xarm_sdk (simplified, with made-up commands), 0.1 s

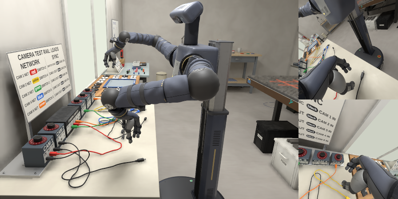R 500 -360 298, 4 6 -100, 82 -57 0, 33, tips 15 23 124, 24 71 125, 6 71 125, -10 40 66, -22 39 59. L 352 339 120, -7 3 -100, 45 89 0, 34, tips 15 -22 124, 24 -71 125, 6 -71 125, -10 -40 66, -21 -40 59. Base. Camera 356 1141 544, -8 -95 -31, -100 8 1
right.set_servo_cartesian([500.4, -360.0, 297.9, 180.0, -3.9, 55.0])
right.set_gripper_position(295)
right.move_thumb(14.7, 22.8, 124.1)
right.move_index(23.7, 71.5, 125.1)
right.move_middle(6.1, 71.0, 125.0)
right.move_ring(-9.9, 40.2, 66.0)
right.move_little(-21.7, 38.9, 59.4)
left.set_servo_cartesian([351.7, 338.6, 120.0, -179.8, -4.3, 153.2])
left.set_gripper_position(301)
left.move_thumb(14.5, -22.2, 124.0)
left.move_index(23.6, -71.5, 125.2)
left.move_middle(6.0, -71.0, 125.4)
left.move_ring(-10.0, -40.0, 65.9)
left.move_little(-21.1, -39.6, 59.5)
base.move(0.0, 0.0, 0.0)

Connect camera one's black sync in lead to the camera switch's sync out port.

right.set_servo_cartesian([500.3, -360.1, 298.0, 179.9, -3.9, 55.0])
right.move_thumb(14.9, 23.1, 124.1)
right.move_index(23.7, 71.0, 125.0)
right.move_middle(5.8, 70.6, 125.0)
right.move_ring(-9.9, 40.2, 65.6)
right.move_little(-21.5, 38.9, 59.4)
left.set_servo_cartesian([340.4, 337.2, 105.1, -180.1, -3.9, 169.8])
left.move_thumb(14.7, -22.2, 124.0)
left.move_index(23.2, -70.9, 125.5)
left.move_ring(-10.0, -39.9, 65.9)
left.move_little(-20.9, -39.6, 59.6)
base.move(0.1, 0.0, 0.0)
